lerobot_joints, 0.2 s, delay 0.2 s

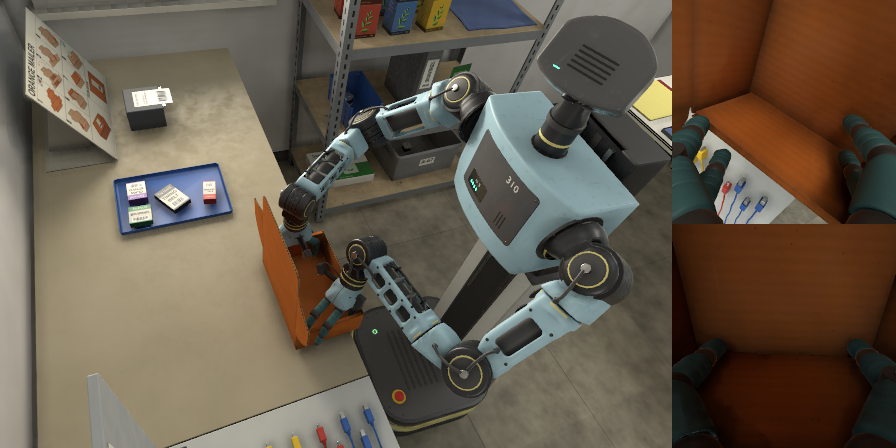R joints 36 34 -54 89 47 -89 33, 460 -193 763, 0 -3 -100, 99 15 -1, 105, tips 20 -58 129, 19 63 128, -19 53 131, -19 -54 131. L joints 38 14 -72 97 16 -103 97, 433 50 803, 35 26 -90, -79 -44 -43, 112, tips 19 60 131, 19 -72 127, -19 -60 131, -19 61 130. Torso joints 708. Base. Camera 677 474 1794, -28 -56 -78, -95 29 13
{"right_j1.pos": 35.7, "right_j2.pos": 34.4, "right_j3.pos": -54.0, "right_j4.pos": 89.3, "right_j5.pos": 47.0, "right_j6.pos": -89.3, "right_j7.pos": 32.8, "right_grip.pos": 94, "right_thumb_x.pos": 20.1, "right_thumb_y.pos": -58.1, "right_thumb_z.pos": 129.1, "right_index_x.pos": 18.6, "right_index_y.pos": 63.1, "right_index_z.pos": 128.4, "right_middle_x.pos": -18.6, "right_middle_y.pos": 53.3, "right_middle_z.pos": 131.3, "right_ring_x.pos": -18.6, "right_ring_y.pos": -53.5, "right_ring_z.pos": 131.5, "left_j1.pos": 38.5, "left_j2.pos": 13.9, "left_j3.pos": -72.0, "left_j4.pos": 97.0, "left_j5.pos": 15.7, "left_j6.pos": -103.4, "left_j7.pos": 97.3, "left_grip.pos": 100, "left_thumb_x.pos": 19.0, "left_thumb_y.pos": 60.0, "left_thumb_z.pos": 131.3, "left_index_x.pos": 18.6, "left_index_y.pos": -71.6, "left_index_z.pos": 126.6, "left_middle_x.pos": -18.6, "left_middle_y.pos": -60.0, "left_middle_z.pos": 131.2, "left_ring_x.pos": -18.6, "left_ring_y.pos": 61.2, "left_ring_z.pos": 130.3, "t1.pos": 707.8, "forward.pos": 0.0, "left.pos": 0.0, "turn_left.pos": 0.0}

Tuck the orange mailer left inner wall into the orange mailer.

{"right_j1.pos": 35.1, "right_j2.pos": 34.3, "right_j3.pos": -55.2, "right_j4.pos": 88.5, "right_j5.pos": 45.1, "right_j6.pos": -88.1, "right_j7.pos": 32.8, "right_grip.pos": 80, "right_thumb_x.pos": 19.0, "right_thumb_y.pos": -53.8, "right_thumb_z.pos": 130.8, "right_index_x.pos": 18.6, "right_index_y.pos": 54.7, "right_index_z.pos": 131.0, "right_middle_x.pos": -18.6, "right_middle_y.pos": 53.2, "right_middle_z.pos": 131.3, "right_ring_x.pos": -18.6, "right_ring_y.pos": -53.0, "right_ring_z.pos": 131.4, "left_j1.pos": 40.9, "left_j2.pos": 11.8, "left_j3.pos": -70.6, "left_j4.pos": 94.6, "left_j5.pos": 18.8, "left_j6.pos": -107.1, "left_j7.pos": 98.1, "left_grip.pos": 53, "left_thumb_x.pos": 19.0, "left_thumb_y.pos": 60.0, "left_thumb_z.pos": 131.3, "left_index_x.pos": 18.6, "left_index_y.pos": -15.1, "left_index_z.pos": 131.4, "left_middle_x.pos": -18.6, "left_middle_y.pos": -60.0, "left_middle_z.pos": 130.7, "left_ring_x.pos": -18.6, "left_ring_y.pos": 61.2, "left_ring_z.pos": 131.3, "t1.pos": 705.2, "forward.pos": -0.1, "left.pos": 0.0, "turn_left.pos": 0.0}
